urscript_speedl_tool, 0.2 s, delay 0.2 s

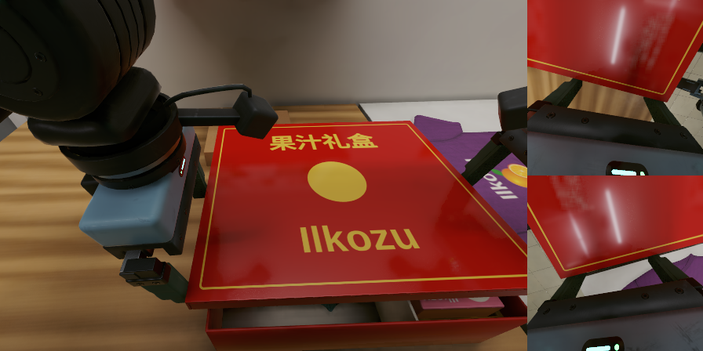R 264 224 164, -7 99 10, -3 -11 99, 110. L -78 226 149, 7 99 11, 4 11 -99, 110. Base. Head -3 43. Camera 347, 0 68 73, 100 0 0

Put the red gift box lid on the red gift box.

speedl(in_tool([-0.001, -0.003, -0.001, 0.00, 0.00, 0.00]), a=5) # right
rq_move(0) # right
speedl(in_tool([0.001, 0.002, 0.000, 0.00, 0.00, 0.00]), a=5) # left
rq_move(1) # left
set_base([0.000, 0.000, 0.00])
set_head([0.00, 0.00])
